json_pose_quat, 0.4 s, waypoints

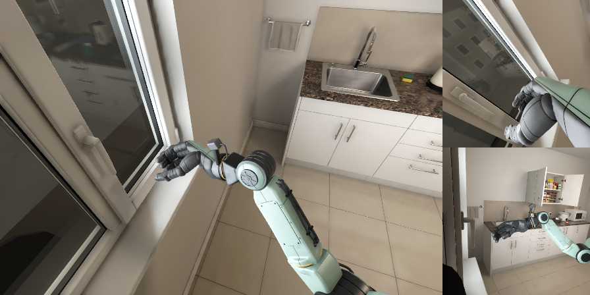R 338 739 1371, -50 80 -32, 87 46 -19, 45, tips 19 24 149, 27 88 150, 5 88 150, -16 89 145. Camera 30 453 1831, 66 25 -71, 33 -94 -2
{"arm": {"position": [0.338, 0.739, 1.371], "rotation": [0.534, -0.464, -0.668, -0.232], "gripper": 0.045, "thumb": [0.019, 0.024, 0.149], "index": [0.027, 0.088, 0.150], "middle": [0.005, 0.088, 0.150], "ring": [-0.016, 0.089, 0.145]}}

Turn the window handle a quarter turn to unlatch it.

{"arm": {"position": [0.305, 0.841, 1.375], "rotation": [0.533, -0.464, -0.668, -0.232], "thumb": [0.020, 0.025, 0.149], "middle": [0.005, 0.087, 0.150], "ring": [-0.016, 0.088, 0.145]}}
